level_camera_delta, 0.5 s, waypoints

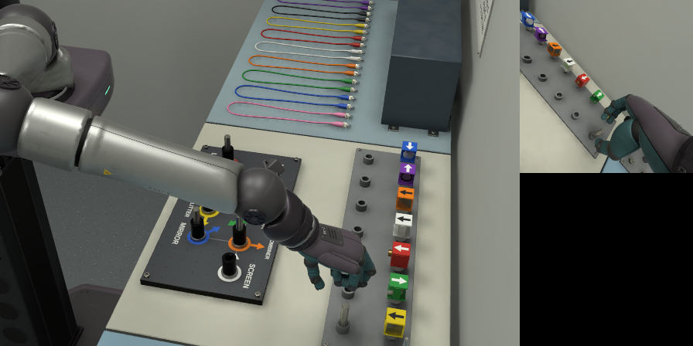R 122 805 704, 5 100 1, 100 -5 7, 35, tips 15 21 124, 23 72 126, 6 72 125, -10 41 66, -21 39 60. Base. Camera 915, 0 64 77, 100 0 0

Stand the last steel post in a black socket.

R515514484499503499501t500500500i500500500m500500500r500500500l500500500 B500500500
